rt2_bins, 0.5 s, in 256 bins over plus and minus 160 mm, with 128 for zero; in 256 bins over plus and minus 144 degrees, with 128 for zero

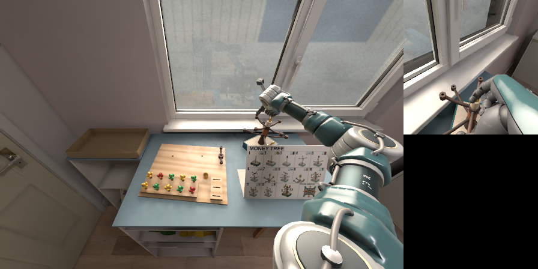R 532 -684 1213, 48 -8 -87, -16 -99 0, 33, tips 15 14 124, 15 80 125, 7 43 69, -10 41 60, -22 40 55. Base. Head -30 40. Camera 126 -50 1616, 66 -38 -64, -50 -87 0

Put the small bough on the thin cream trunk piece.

0 142 196 71 128 128 132 162 128 128 128 128 128 128 128 128 130 128 127 131 129 127 132 128 128 128 128 128
